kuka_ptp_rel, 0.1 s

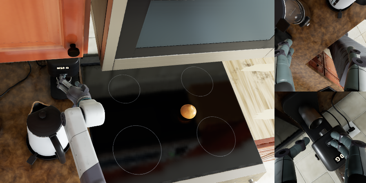R joints 79 -21 -90 32 93 -22 -66, 717 313 159, 43 76 -49, -51 66 55, 50, tips 0 -34 145, 12 33 146, -12 33 147. L joints -12 88 35 124 -80 109 -55, 320 371 302, 0 0 -100, 0 -100 0, 126, tips 0 75 145, 12 -74 147, -12 -74 147. Torso joints 344. Camera 313 -37 1130, 48 10 -87, 53 -83 20

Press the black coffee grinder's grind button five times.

R: GRIP(50.3)
L: PTP_REL {A1 -0.03, A2 0.12, A3 -0.04, A4 -0.04, A5 0.05, A6 -0.10, A7 0.01}
